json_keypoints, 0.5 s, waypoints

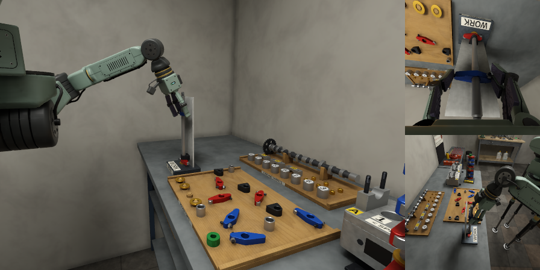R 712 31 241, 41 -13 -90, 30 95 0, 76. Base. Camera 138 -583 327, 73 65 -21, 66 -75 0
{"arm": {"points": [663.4, 45.8, 349.3, 698.0, -15.1, 240.8, 726.9, 76.2, 241.0]}, "base": [0.0, 0.0, 0.000]}

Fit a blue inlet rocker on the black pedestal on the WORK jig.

{"arm": {"points": [656.6, 47.9, 241.1, 698.2, -13.5, 136.2, 725.9, 74.0, 136.1]}}
